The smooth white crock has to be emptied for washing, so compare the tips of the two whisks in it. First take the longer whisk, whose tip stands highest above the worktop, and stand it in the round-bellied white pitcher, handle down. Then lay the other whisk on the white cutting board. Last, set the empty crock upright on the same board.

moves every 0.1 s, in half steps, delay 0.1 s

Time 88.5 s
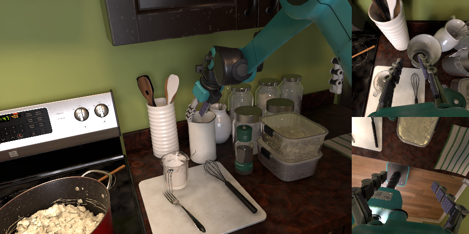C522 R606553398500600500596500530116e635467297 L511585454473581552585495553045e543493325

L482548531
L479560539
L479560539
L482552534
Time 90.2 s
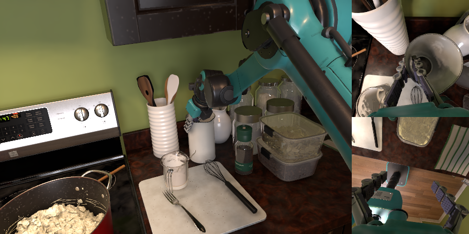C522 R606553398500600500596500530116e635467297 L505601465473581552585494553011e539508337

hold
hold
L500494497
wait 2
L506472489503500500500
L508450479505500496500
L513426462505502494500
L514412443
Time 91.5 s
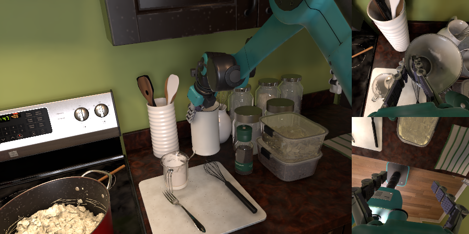C522 R606553398500600500596500530116e635467297 L509584451477580555586491550011e541488320

L525486372501510498500
L530496365501512498500
L531504364498512499500
L529510367500510497500
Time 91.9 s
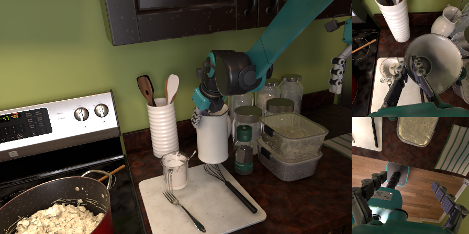C522 R606553398500600500596500530116e635467297 L513583429480580556589491544011e543478305

L515514372500508497500
L499518377
L478524389
L462530403
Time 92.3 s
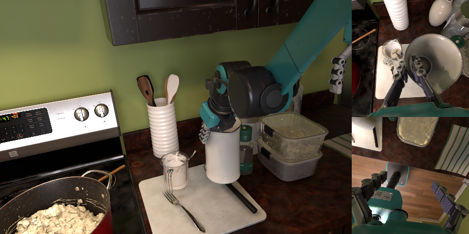C522 R606553398500600500596500530116e635467297 L515586408483580557591491540011e544473293

L457536424500496500500
L460536443
L475524467
L490508483500498497500
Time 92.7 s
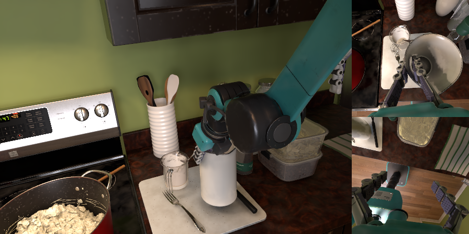C522 R605553398500600500596500530116e635467297 L508593395482580557591492541011e542473293

hold
hold
hold
hold
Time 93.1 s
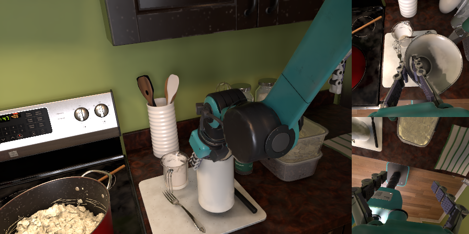C522 R605553398500600500596500530116e635467297 L507594394482581556590491542011e542473293

hold
L500494497502500497500
hold
L502494497
L502494497
hold
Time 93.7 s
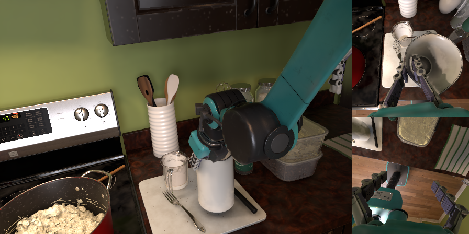C522 R605553398500600500596500530116e635467297 L507594394482580557590491542011e541473293

hold
L498504493
L493514490501498498500
L491520488
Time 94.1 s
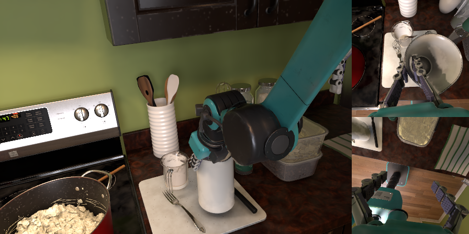C522 R606553398500600500596500530116e635467297 L507596394482580557590491542011e541474295

L494518488
L497508490
L500500493
hold
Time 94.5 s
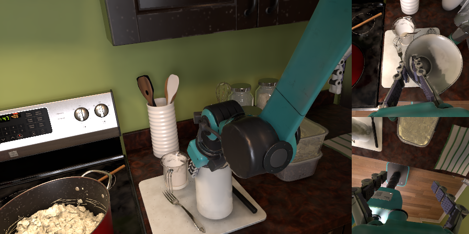C522 R605553398500600500596500530116e635467297 L506599392481580556590491543011e539475297

hold
hold
L501496498500500500533
hold
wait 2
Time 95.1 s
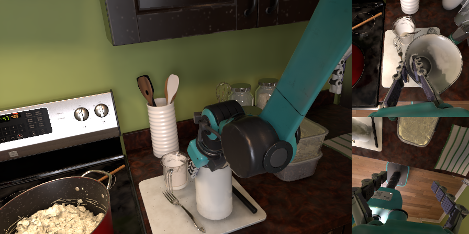C522 R606553398500600500596500530116e635467297 L506599392481581556590491543032e539475297

hold
hold
L501496496
L505482486
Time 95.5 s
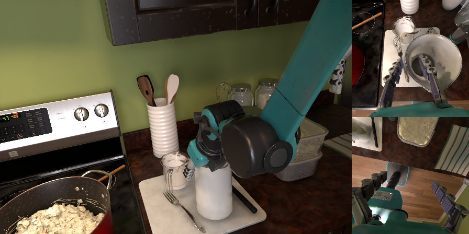C522 R605553398500600500596500530116e635467297 L506599392481581556590491543044e539475297

L509462474
L512438460
L516420447
L518408441
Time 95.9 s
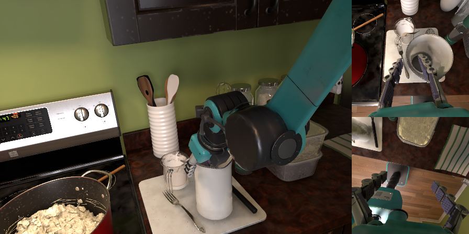C522 R605553398500600500596500530116e635467297 L508591387482581556590491543044e544470285

L520402440
L519400444
L517402450
L512414460
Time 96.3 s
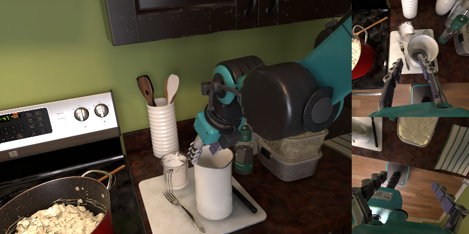C522 R606553398500600500596500530116e635467297 L511576378482581556590491543044e551467266

L510430470
L506456482
hold
hold
